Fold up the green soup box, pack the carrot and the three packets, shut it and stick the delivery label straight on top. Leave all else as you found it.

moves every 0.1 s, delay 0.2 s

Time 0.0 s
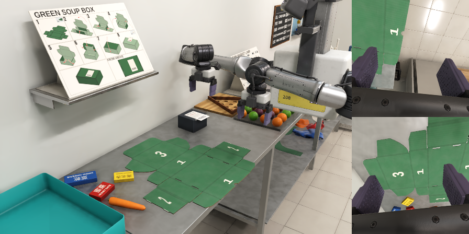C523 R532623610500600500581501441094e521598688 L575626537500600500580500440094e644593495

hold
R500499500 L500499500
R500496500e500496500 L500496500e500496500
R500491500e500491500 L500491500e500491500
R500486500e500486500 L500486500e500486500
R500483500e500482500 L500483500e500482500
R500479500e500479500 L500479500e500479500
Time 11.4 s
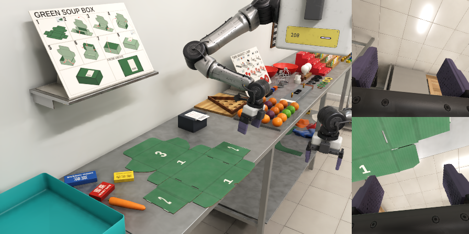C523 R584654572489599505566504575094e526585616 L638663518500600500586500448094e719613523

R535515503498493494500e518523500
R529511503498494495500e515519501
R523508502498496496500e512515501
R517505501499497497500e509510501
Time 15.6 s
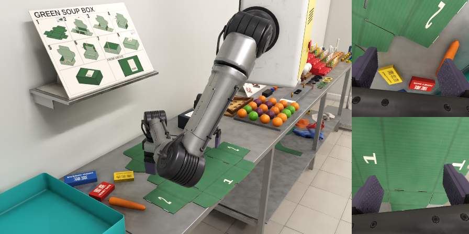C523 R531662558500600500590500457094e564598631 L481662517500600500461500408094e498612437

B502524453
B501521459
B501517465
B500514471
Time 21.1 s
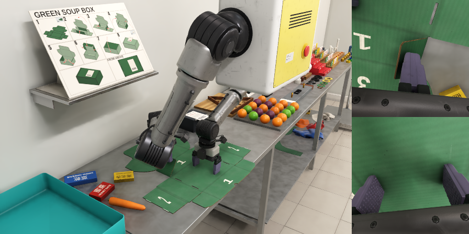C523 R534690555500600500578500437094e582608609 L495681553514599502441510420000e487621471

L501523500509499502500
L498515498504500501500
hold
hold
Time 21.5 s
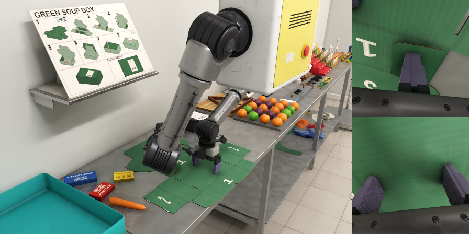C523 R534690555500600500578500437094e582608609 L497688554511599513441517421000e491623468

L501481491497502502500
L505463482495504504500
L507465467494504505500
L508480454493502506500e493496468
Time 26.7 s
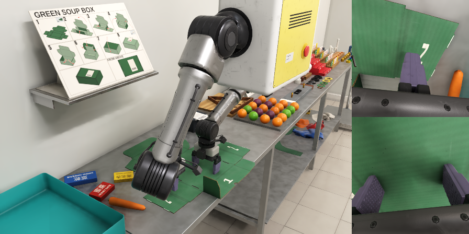C523 R533690555500600500578500437093e581607610 L493681501501600500440501420000e487611423

L475526478
L486522488
L496512496
L504504504
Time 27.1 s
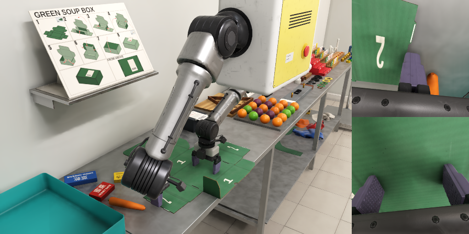C523 R533690555500600500578500437093e581607610 L482690492501600500441501420000e484607419

R500510500 L508501509e502506508
R500510500500500500500 L510494510500500500500e500503506
L508486508500500499500
L509483509497500493500
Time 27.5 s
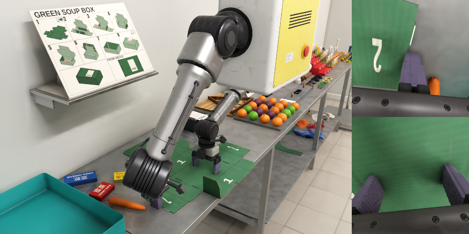C523 R533690555500600500578500437093e582607610 L483690493499600499441499419000e484608420

L509485510493499486500
L510486510490499483500
R501511500 L509485509490499483500
L511482511492500486500
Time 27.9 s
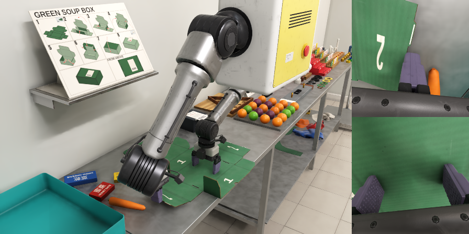C523 R533690555500600500578500437094e582607610 L484684494513598488441498420000e480608424

L513478514495500490500
L516477519498499495500
L519479522500499499500
L521484525503502503500
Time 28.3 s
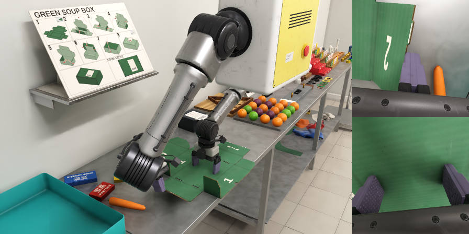C523 R533690555500600500578500437094e582607610 L489675500527594479440500420000e478610430

L522488527506504507500
L523486528509503511500
L523482527511501514500
L525482528512500514500
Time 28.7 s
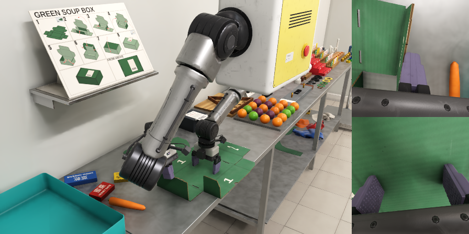C523 R533690555500600500578500437094e581607610 L497669511518597486437500422000e481614436

L526485531511500512500
L529491534507500507500
R501510500 L528494534502500503520
R502509502 L519483522e508509529
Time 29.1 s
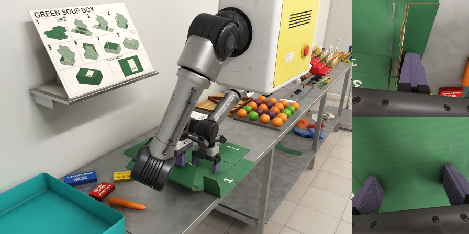C523 R533690555500600500578500437094e581607610 L510662526500600500437500422000e488620445

R503504503500500500471 L508471509500502500533e497502517
R503486504 L503479503500512499500e489497511
R504468507500503500460 L506494506500523499539
R502468517500513500460 L506503508500528500500
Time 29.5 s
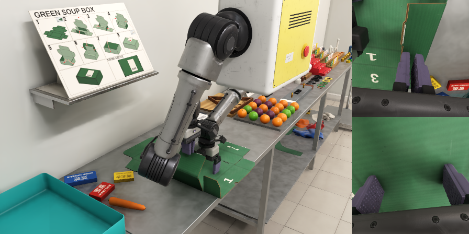C523 R534688555500600500578500437094e582606612 L513654530500600500432500426016e488622454

R502481526500524500460 L505505508500529500533
R504492532500530500460 L506506507500529500500
R505498535500531500460 L506507508500529500526
R504501535500531500460 L506509508500529500500
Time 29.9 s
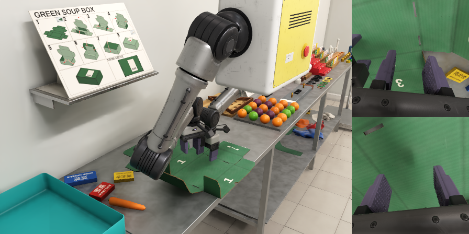C523 R535678565500600500556500417058e590602618 L516656534500600500408500461052e483620460

R504501535500531500460e520494507 L507510509500529500516
R505501535500531500460e519493507 L507514509500528500500
R505502536500531500467 L507517510500528499506
R506503536500531500500 L508521511500529499500
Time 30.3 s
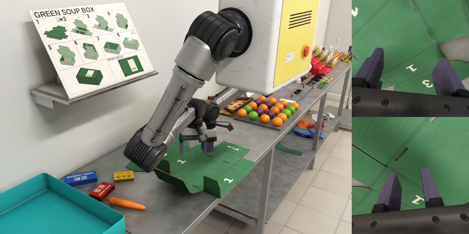C523 R536678580500600500514500401024e600600621 L519660537500600500400500502077e478617466

R506503537501531500500 L509523512500529500505
R506503538501531500500 L509524512500529500500
R506503538500531500500 L509524512500529500506
R506503537500531500500 L509525512500529500500
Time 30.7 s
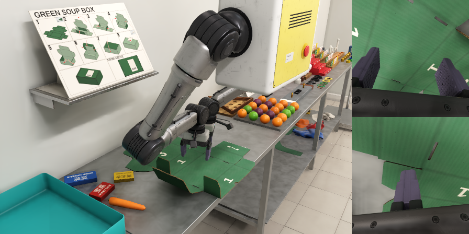C523 R539680596500600500468500405000e608598622 L522669542500600500410500544088e477616475

R506502535500529500500 L509523512500527500500
R504502522500518500500e505496503 L505514507500517500500
R501501508500507500500
hold
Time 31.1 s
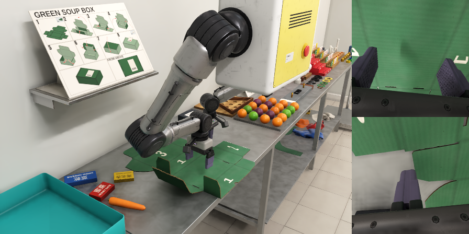C523 R541681610500600500435500424000e612597623 L525678547500600500431500573094e478615483

hold
R500518501 L501520502
R500532502500499500500 L501537503e512506504
R501527500 L502532500e510505504
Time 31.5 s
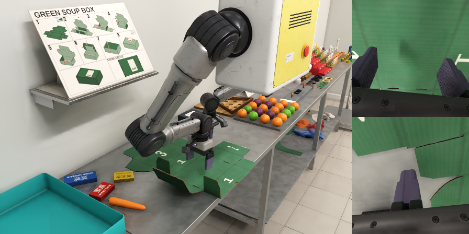C523 R540683610500600500434500425000e611597623 L525681547500600500432500573094e479615483

R500512501 L500517500
R499504502 L499510501
R499503500 L500509501
R497502495 L502509501
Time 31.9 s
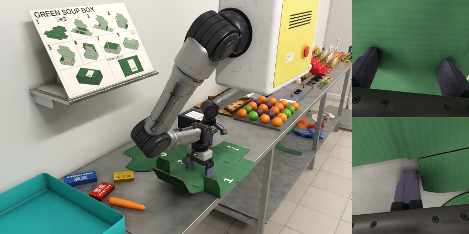C523 R540691610500600500434500425000e609600620 L526690547500600500432500573093e482617484

R494500491 L503509502
R493494490 L503509503
R494487491497500498500
R493484490492500493500
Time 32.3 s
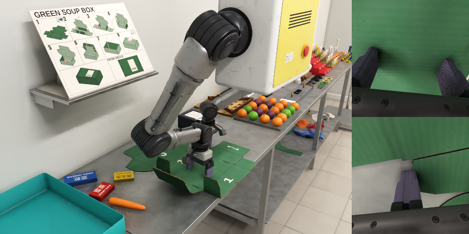C523 R539690609501600501434501425000e608601620 L526690548500600500431500573093e482617484

R493486489487500489500
R493487489485500487500
R493486488485501487500
R491482485489501490500 L503509501500500500500
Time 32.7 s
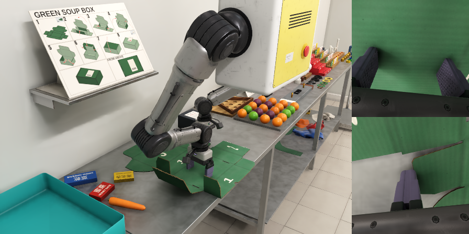C523 R538684608516598488435502424000e602600622 L526690548500600500431500573094e482617484

R489479482493501495500
R485480478
R482485475e485501498
R479493472501500503500e484504495
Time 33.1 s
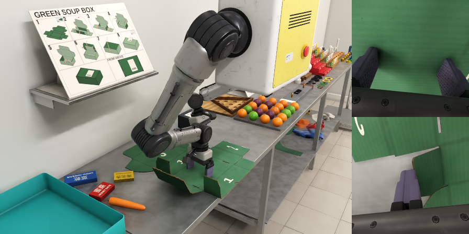C523 R534676602526594478435500424000e596599622 L526690548500600500431500573093e482617485

R478500472503500506500
R480509473504501511500
R482516476505501516500
R486522481506501519500
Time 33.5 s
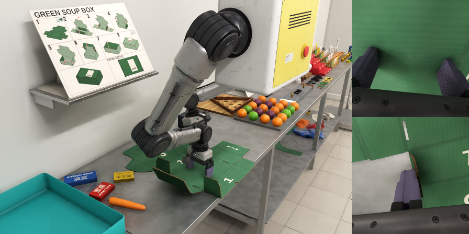C523 R523676589514597482434496425000e591602618 L526690548500600500431500573093e482617485

R490525487505501519500
R496526494503501514500
R500523499500501509500
R502514502
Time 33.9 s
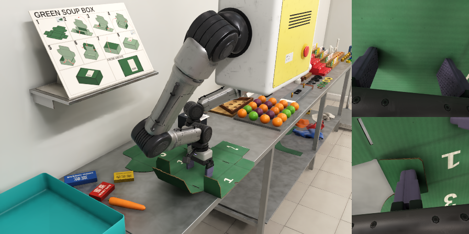C523 R519685584492599487435485425000e595608613 L526690548500600500431500573093e482617485

hold
hold
R510482500504498497500
R519464499506496495500e511486516
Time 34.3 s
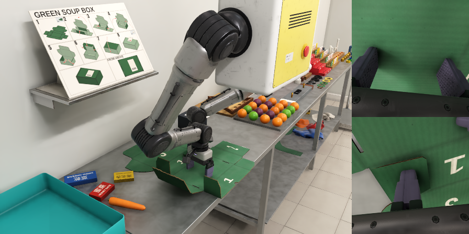C523 R519688583489598486436482426000e596609612 L526690548500600500431500573093e482617485

R534466500507496495500e520484518
R547480501507498494500
R556492500506499494500
R557498499504499496500
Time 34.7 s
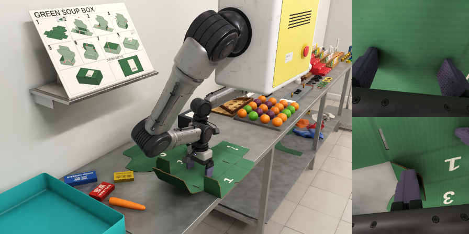C523 R534676583497600497438495422000e604604618 L526690548500600500431500573093e482617485

R557504496503499497500
R555508493
R554511491500498499500
R553511490e533488499
